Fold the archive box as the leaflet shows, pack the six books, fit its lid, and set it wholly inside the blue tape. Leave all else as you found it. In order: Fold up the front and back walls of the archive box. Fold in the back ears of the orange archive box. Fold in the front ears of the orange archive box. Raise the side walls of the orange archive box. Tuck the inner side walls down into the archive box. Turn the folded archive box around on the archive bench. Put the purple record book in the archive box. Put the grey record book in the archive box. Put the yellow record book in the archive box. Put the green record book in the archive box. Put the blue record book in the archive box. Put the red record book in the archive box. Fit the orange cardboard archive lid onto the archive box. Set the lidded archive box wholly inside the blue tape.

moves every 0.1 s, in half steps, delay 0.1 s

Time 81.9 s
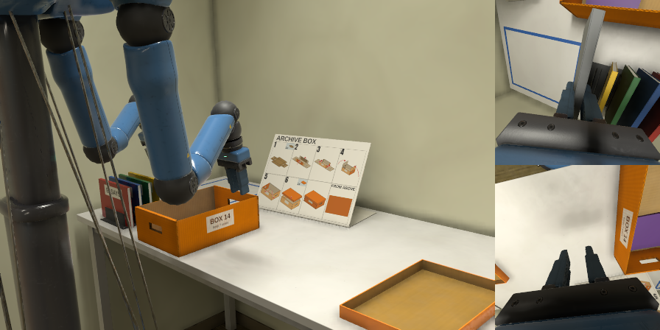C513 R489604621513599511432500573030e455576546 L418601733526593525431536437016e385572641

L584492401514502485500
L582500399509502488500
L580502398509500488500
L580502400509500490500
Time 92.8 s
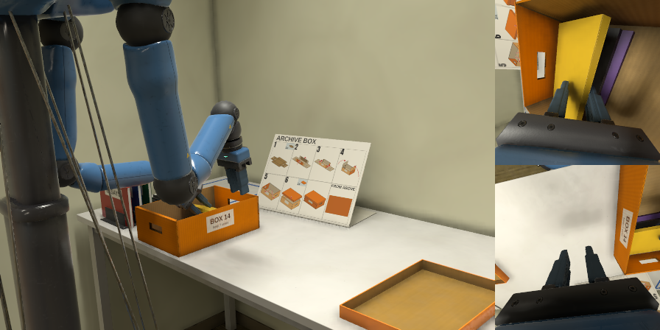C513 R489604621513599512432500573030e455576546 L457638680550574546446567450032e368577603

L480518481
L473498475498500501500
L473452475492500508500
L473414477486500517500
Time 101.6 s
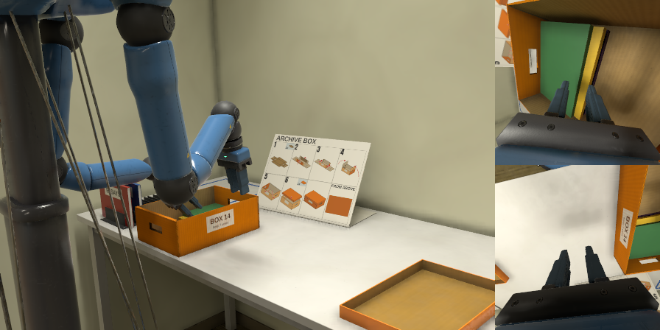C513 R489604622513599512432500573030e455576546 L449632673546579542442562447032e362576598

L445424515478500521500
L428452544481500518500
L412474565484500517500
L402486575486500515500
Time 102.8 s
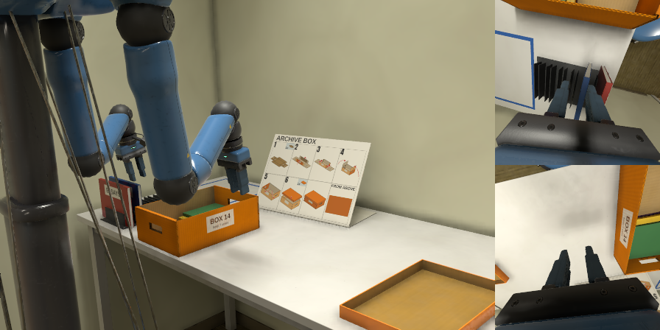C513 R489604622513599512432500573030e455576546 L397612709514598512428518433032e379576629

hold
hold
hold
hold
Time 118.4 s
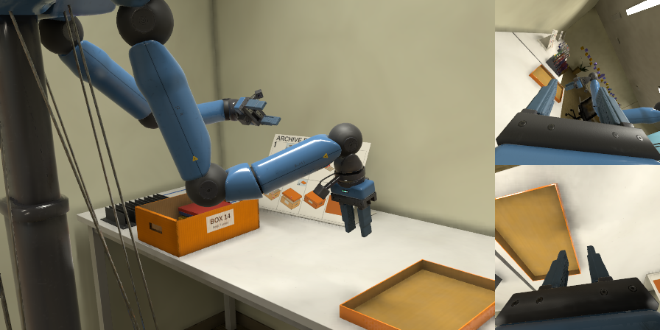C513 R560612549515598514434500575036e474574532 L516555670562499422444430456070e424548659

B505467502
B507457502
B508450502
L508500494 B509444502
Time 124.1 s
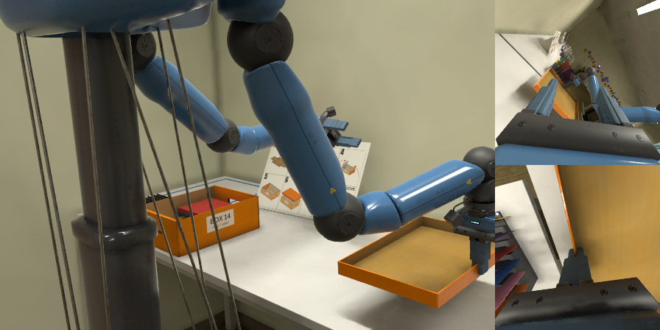C513 R617624514504600502433501575002e539583494 L571567625564500423445430455070e479561613

R502416585523500475500 L507500489
R502416585525502475500 L506500491
R502414585525502475500 L506500491
R504414585525500475500 L507500489
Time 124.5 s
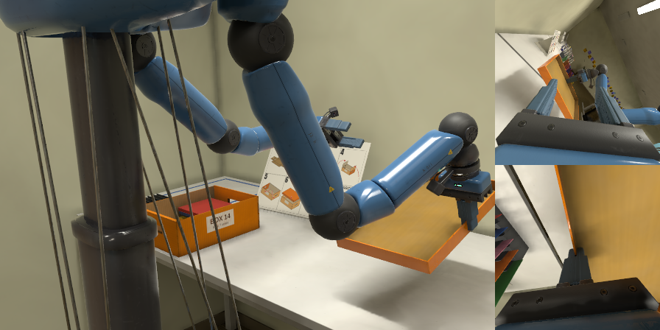C513 R618603534524595519435501576002e537583497 L573567623564500423445430455070e479561612

R502414585525500475500 L507500489
R502414585523500475500 L507500489
R502414585523500475500 L507500489
R503414583525500475500 L507500489
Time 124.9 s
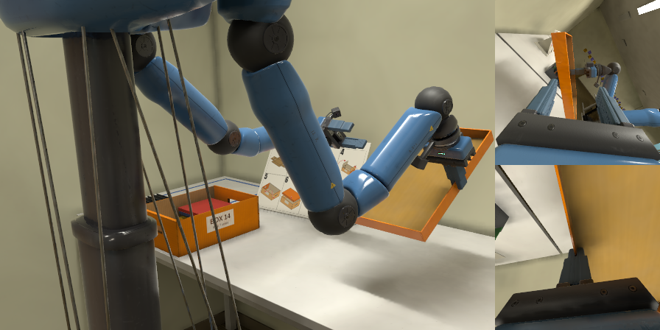C513 R619586550540586532436501576002e538582502 L574567621564500423445430455070e480562611

R501420574522500477500 L504500491
R500452543513500487500
R499484514
hold
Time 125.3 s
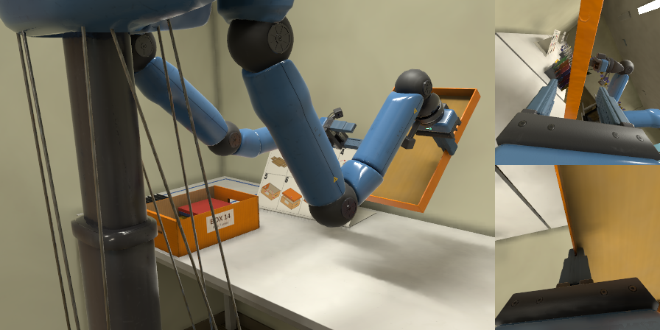C513 R620569567554571544436501577002e539580508 L576568619564500423445430455070e480562610

R500500498
hold
hold
R499500498
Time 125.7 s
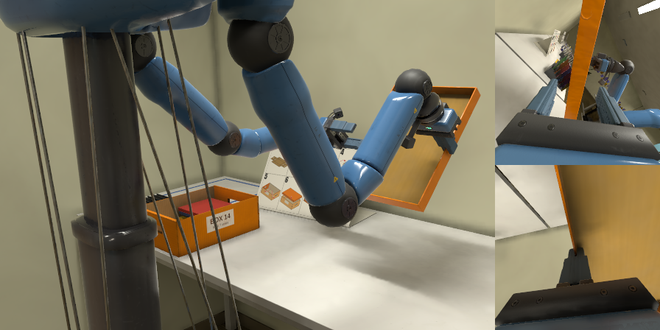C513 R620569567554571545436500577002e539580508 L576568619564500423445430455070e480562610

hold
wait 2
B500502500
B501507500
B502514501
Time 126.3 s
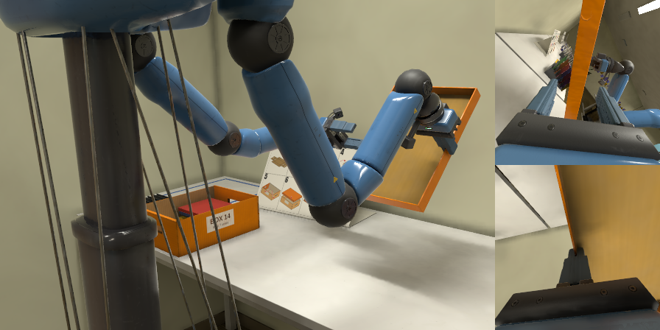C513 R620569567554571545436500577002e538580508 L576568619564500423445430455070e480562610

B502522502
B502530502
B503537502
R495496503 B504543502
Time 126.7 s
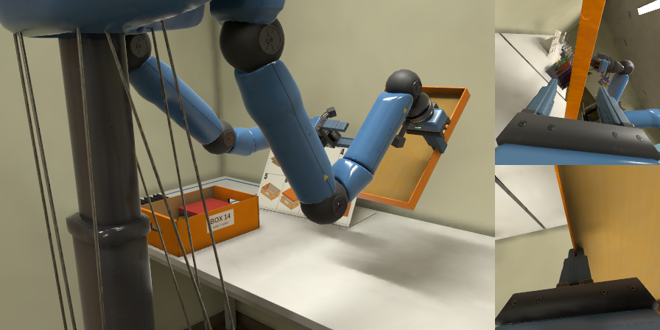C513 R614569575554571545436500576002e533580515 L570568626564500423445430454070e474562617

B505548503
B505553503
B506557504
B506562504
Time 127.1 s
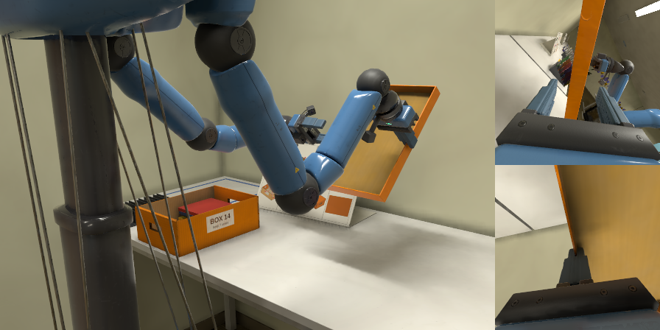C513 R603569590554571546435500576002e520580533 L558567642565500424446430454070e461562634

B506565504
L498498501 B506567504
B506569505
B506570505
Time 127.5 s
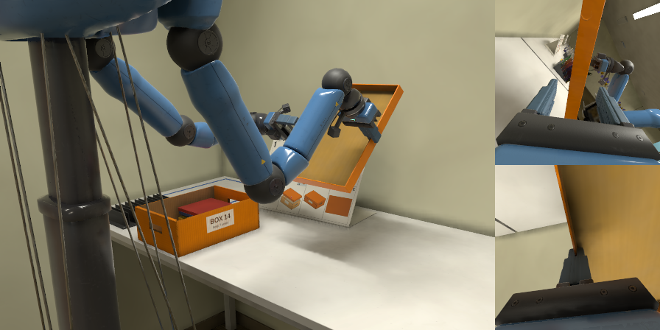C513 R583569618553571546434500575002e503580556 L537568669566500425446430453070e442562657

L500500500 B507569504
R500498500502500500500 B507568504
B506567504
R500500498 B506565504
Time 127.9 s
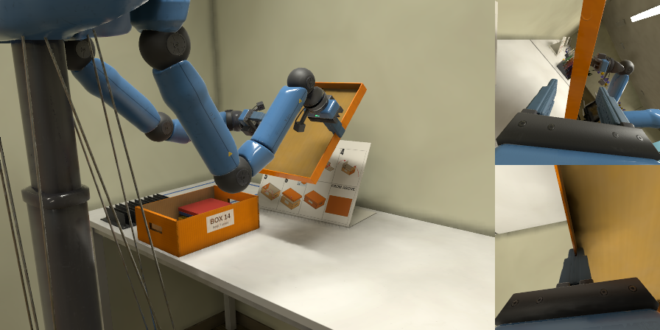C513 R563569644552571547433500574002e484580582 L517568694567500425447430453070e422562681

B506562504
B505558504
B505553503
B505548503
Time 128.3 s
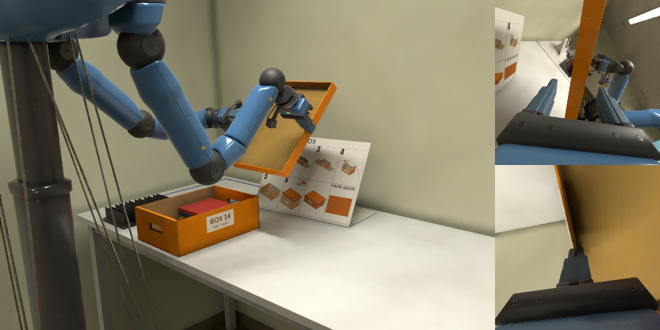C513 R544569668552571548432500573002e466580604 L498568717568500426447430452070e403562703

B504542503
B503536502
B503529502
B502522502
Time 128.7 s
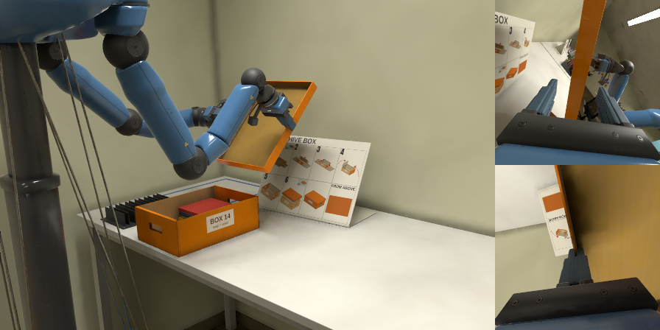C513 R532569684551571548432500573002e454580619 L485568733568500427448430452070e390562718

B501515501
B501508500
hold
hold
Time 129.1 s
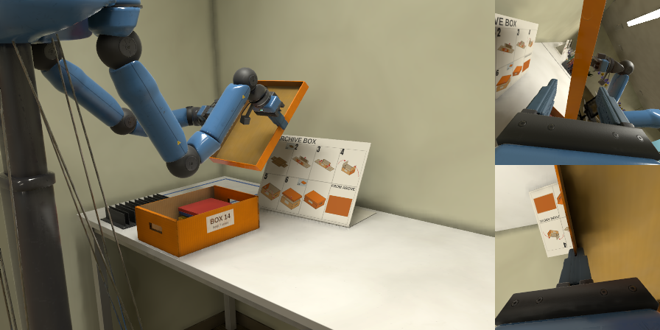C513 R527569690551571548431500573002e450580625 L479568739568500427448430451070e385562723

hold
hold
hold
hold
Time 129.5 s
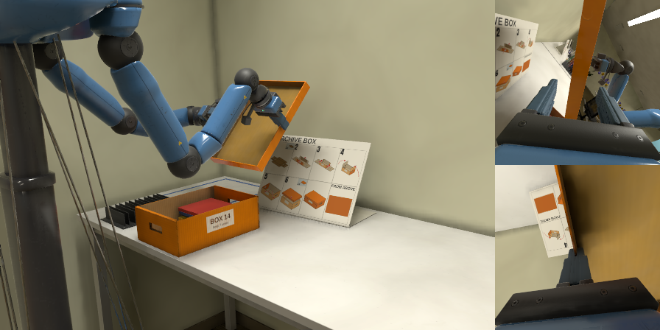C513 R527569689551571549431500573002e450580625 L480568738568500427448430451070e385562723

R498504500 L500504500
R500520498e500518500 L500520498e500518500
R500536498e500536500 L500534498e500536500
R500544500e500544500 L500544500e500544500
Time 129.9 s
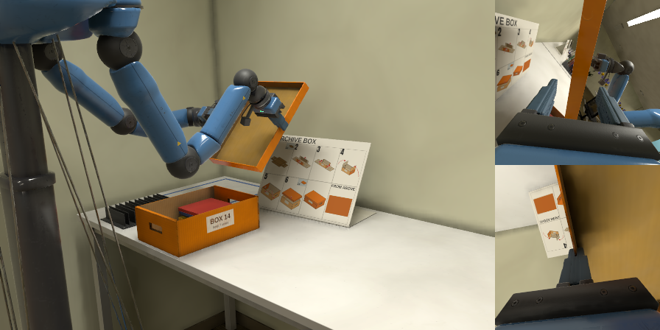C513 R527570690551571548431500573002e449582625 L480568739568500427448430451070e385563723

R500540500e500542500 L500540502e500542500
R500532500e503536503 L500532500e500540500
R498514500e503520503 L498516500e500524500
hold
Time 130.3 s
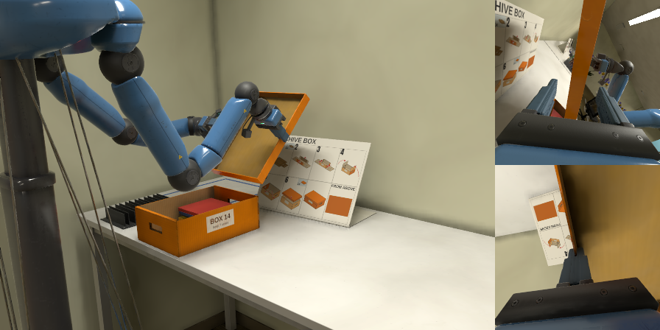C513 R527580689551571548431500573002e449591625 L480578739568500427448430451070e385573723

hold
hold
hold
L516500483
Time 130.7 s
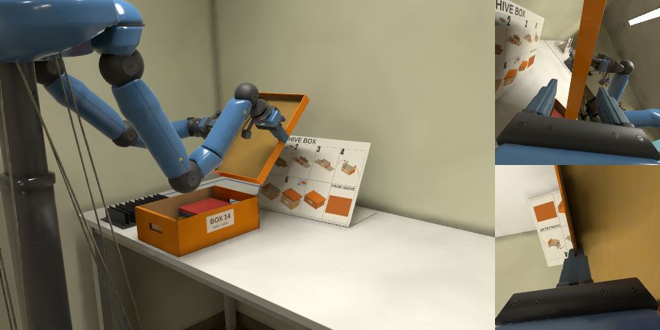C513 R527580689551571548431500573002e450592625 L480579738568500427448430451070e385573723

L533500467
L537500459500502498500
L534498463499502498482
L523498475
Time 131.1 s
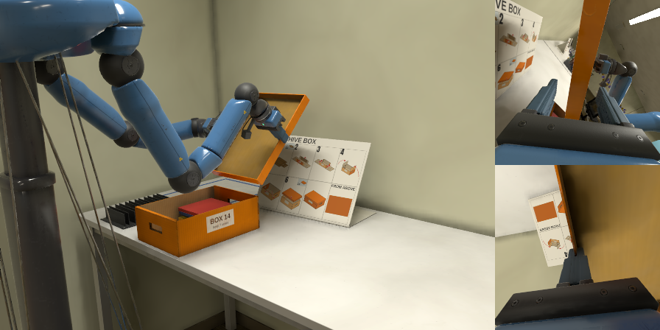C513 R527580689551571548431500573002e450592625 L485579733568500427447430452070e388573721

L511500488
L503500497
hold
L498498500500500500460
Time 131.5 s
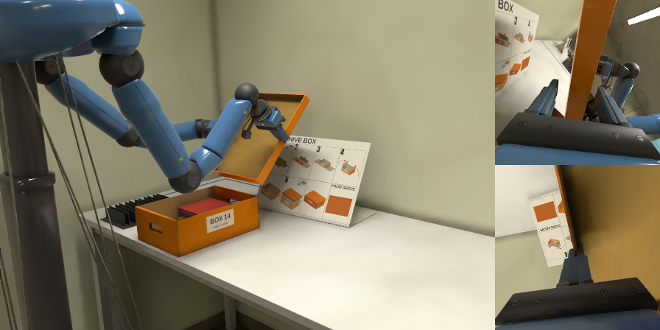C513 R527580689551571548431500573002e450592625 L489579729568499426447430452059e389573719

L498498500500500500460
L500500500500500500462
hold
hold
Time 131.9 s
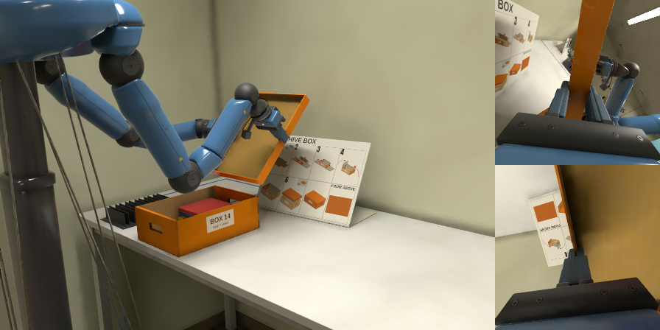C513 R527580689551571548431500573002e450592625 L489579729568499426447430452031e389573719

hold
R500498500500500500534
hold
hold
hold
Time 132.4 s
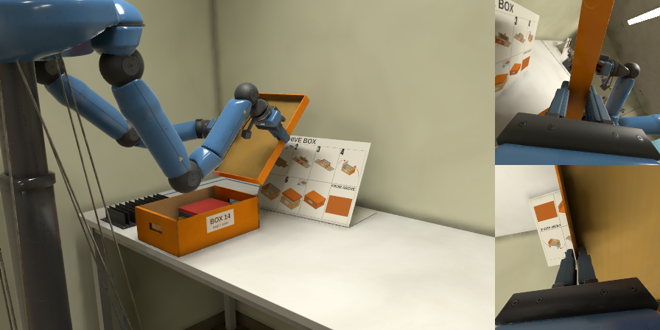C513 R527580689551571548431500573018e450592625 L489579729568499426447430452031e389573719

hold
hold
R491488487
R477464468
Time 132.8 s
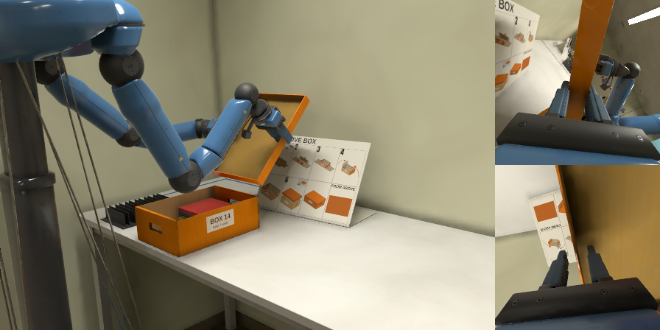C513 R527580689551571548431500573036e450592625 L489579729568499426447430452031e389573719

R488460448
R520478435
R545494426
R555502425
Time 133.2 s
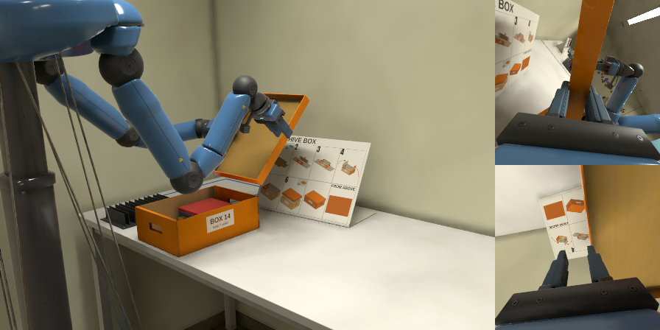C513 R528574677551571548431500573036e451592622 L488579729568499426447430452031e389573719

R537514433 L500502498513500487500
R500532449 L497506497536498463500
R473544458500500500500 L493508496550498446500
R464548460 L491508496553500441500
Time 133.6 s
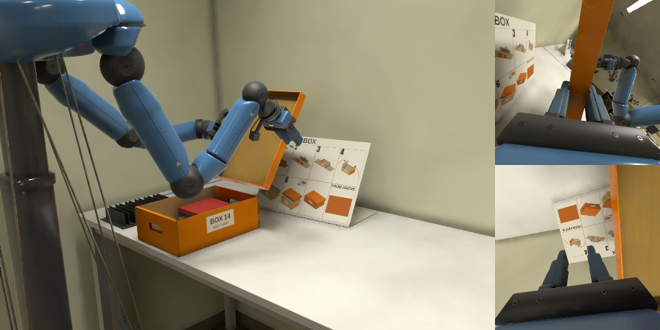C513 R533577665551571548431500573036e452593615 L489580729568500427439444444031e389574719

R467548459 L486508490555500441500
R471550460 L478510482555500441500
R469550459 L464512471555500441500
R469548459 L444514458555500441500
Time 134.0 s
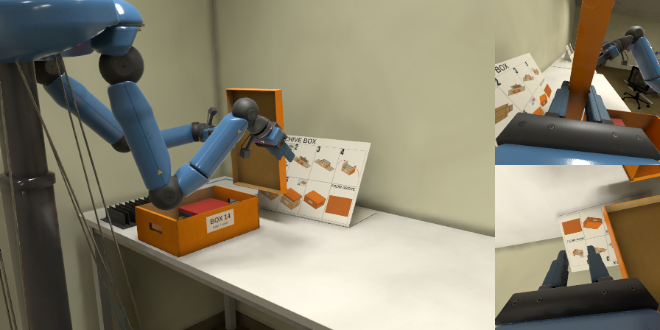C513 R526588656551571549431500572036e438598608 L485582727568499427427502432031e386577717

R463544464498498500500 L428520450555500441500
R459540467494496501500 L419528443554500445500
R453534472489496502464 L416538440555502450500
R448528477487492503500 L412548438558504454500
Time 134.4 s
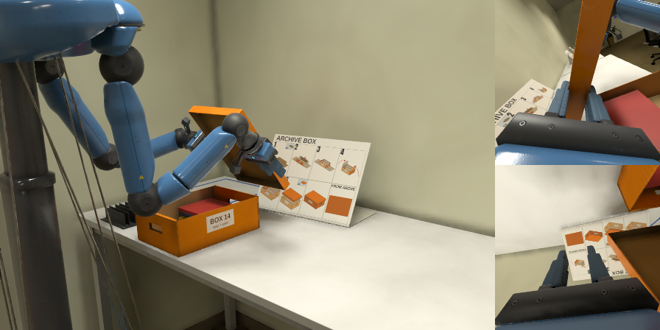C513 R516599648550573547430502571036e425601602 L468588715568502427444565449031e372590705

R442522484482488506500 L410552437558506456500
R434516490476486506500 L410554437557506458500
R429510495474482506500 L411554435557508458500
R427508497473480508500 L409556435557510458500
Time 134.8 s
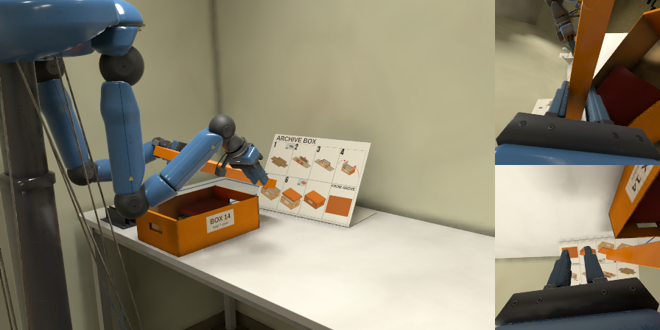C513 R503604645543581540423509563019e416601600 L449599702568511428470595487031e355599690

R443506497480486507500 L430542450545510468500
R474502498491494504500 L467520475522506485500
L493504496505502497500
L503502503
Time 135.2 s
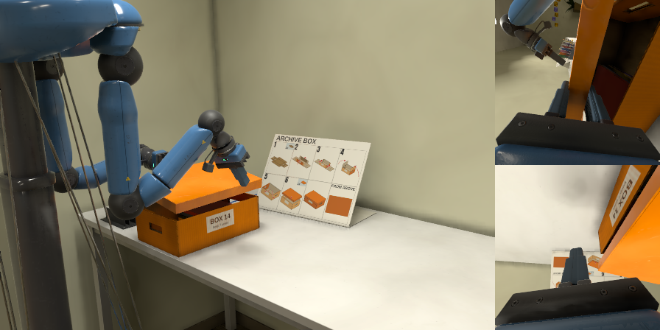C513 R493604644537587534418513555000e413601598 L436606693567518428489598514031e342601678

R501500502
R492526515515506516500 L500514498
R480572538539518542500 L499538496500500502500
R473604553553526562500 L501550494
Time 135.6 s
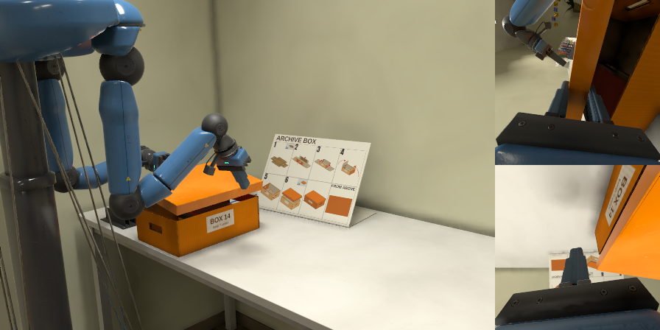C513 R492609647530587540419501559000e413601598 L437609693567518428488598513031e342601678

R472612557557528569500 L503546497
R471590553544522556500 L497534503
R466550545520512528500 L491520512
R472518530 L489508512500500500510
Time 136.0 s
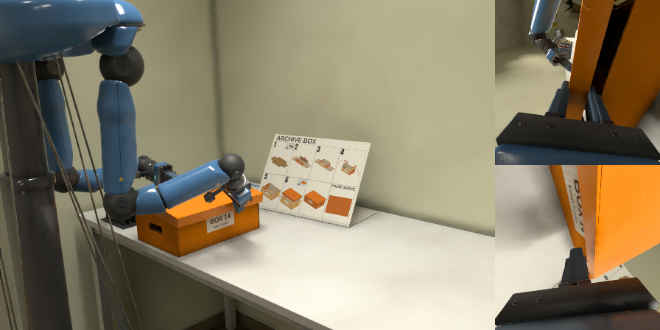C513 R486630659504575566442448562000e409601598 L436618693567518428488598513031e342601678

R485504513502500500500 L492502506502500500506
hold
hold
hold
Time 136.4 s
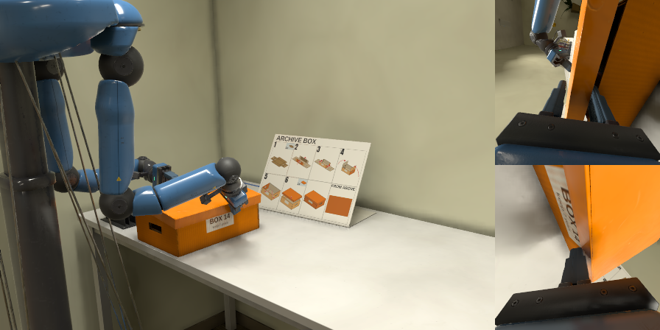C513 R484631662504574567443447562000e407600597 L435619694566519428487598514041e343601678

R498500501
R497500503 L494498507
R495500505 L483494519
R495500505 L478500523
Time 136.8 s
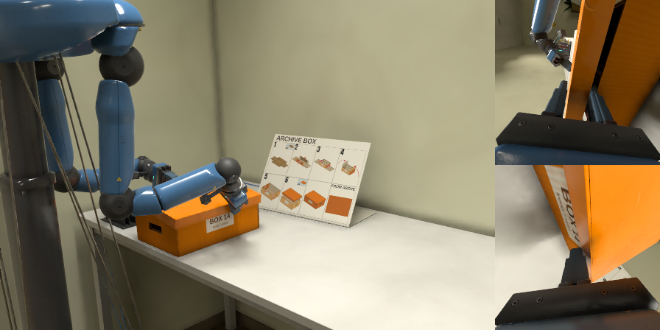C513 R484631662504574567442447562000e407600597 L435619696566519428487598514037e343601678

L481516518
L483522519
L477514525
R502500499 L478504523
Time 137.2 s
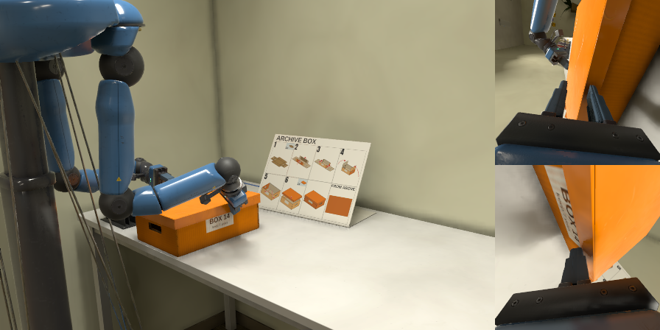C513 R483631662504574567442447562000e406600597 L430621700566519428487598514037e343601679

R513498487 L487498513
R519470482 L495496505
R513422487 L498494501
R494414501490500491500 L500494502
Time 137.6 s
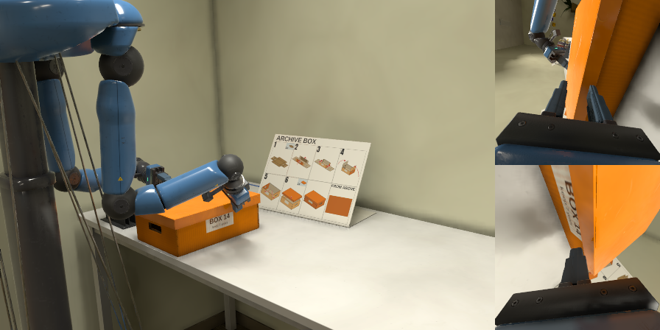C513 R486626659504574567442447562000e408600598 L428621703567519428487598514037e343601680

R469452517471500476500 L498494501
R453480526459498465500
R446488528459498463500 L495496503
R439492532464500469500 L497496503
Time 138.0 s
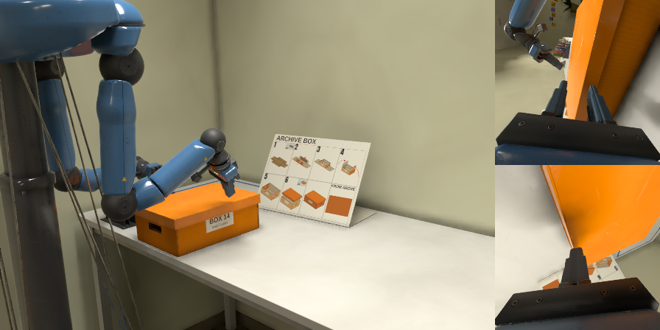C513 R479616663518585548434474571000e408600595 L427620703566519428487598514037e343601680

R436494536467498474500 L500494502
R424502543478498482500 L500494502
R404514555 L498496501
R417528546 L497494503
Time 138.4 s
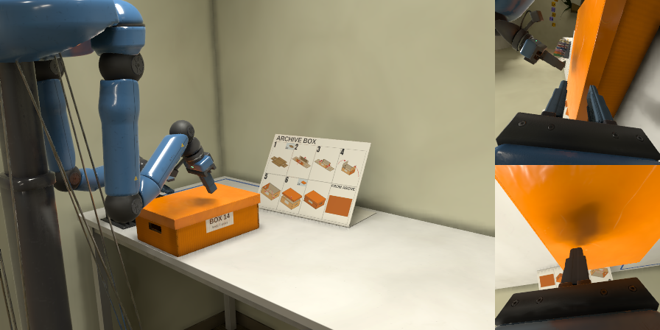C513 R463616672533589530432500573000e412600591 L427619704566519428487598514037e343601680

R450540527 L495494503
R479534511 L498494501
R493518502 L498494501
hold
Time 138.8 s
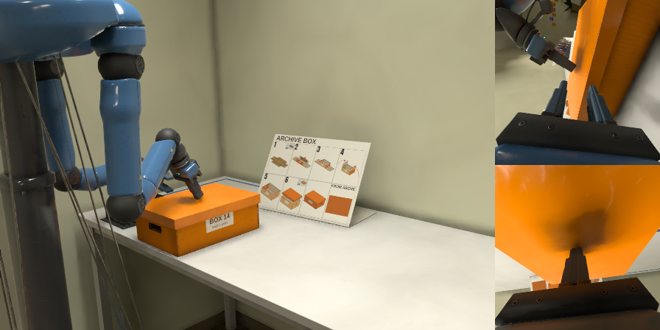C513 R454623678534589530432500574000e414600589 L426618704566519428487598514037e343601680

L500498502
hold
hold
R521468489503500503500 L511478505522492511463
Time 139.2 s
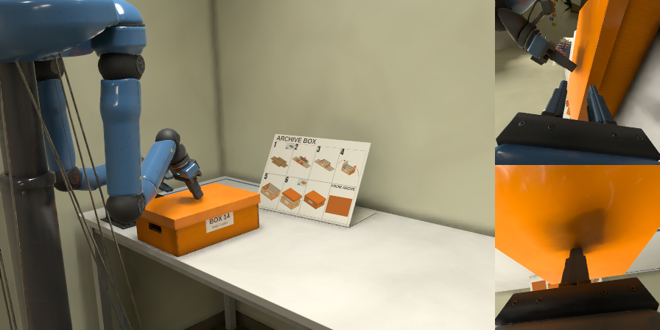C513 R454623678533589531432500573000e414600588 L426618705566519428487598514037e343601680

R543432477507500506500 L522458510546484523500
R559424467518500511500 L524450510553480527500
R569438461525500514500 L522450510551480527500
R572444458529500515500 L521448513550480524500
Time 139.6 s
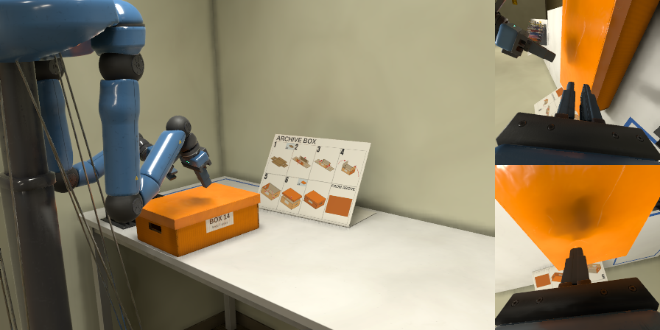C513 R461612674529588537432492573000e412600591 L430611707568546443472588538014e342601678

R572446460531500516500 L523448516550480522500
R573446460531500516500 L522448518551480521500
R576444459531498518500 L522444520553478521500
R569444461526498519500 L524446512551478521500
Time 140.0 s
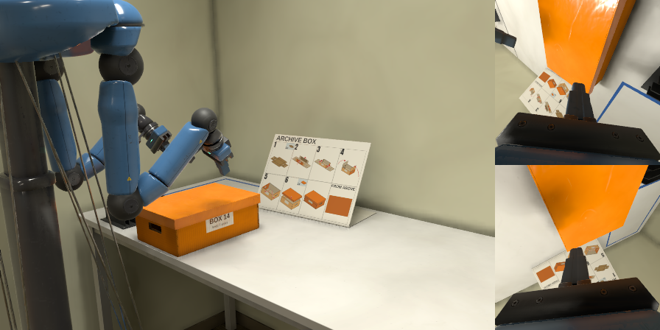C513 R479598663517578560435464567000e412601597 L435597710563575483449558563000e346601680

R561448470524498518500 L529452501545480517500
R538466480515498514500 L523468497529488509500
R514486491 L509486498512496503500
hold
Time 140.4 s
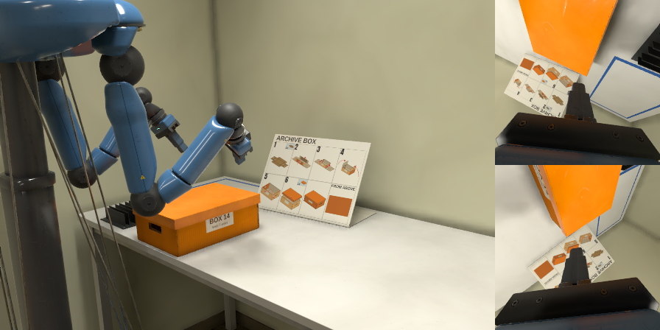C513 R490589657508570571439447559000e426601602 L440589710556582512436534569000e357599683

hold
hold
hold
hold
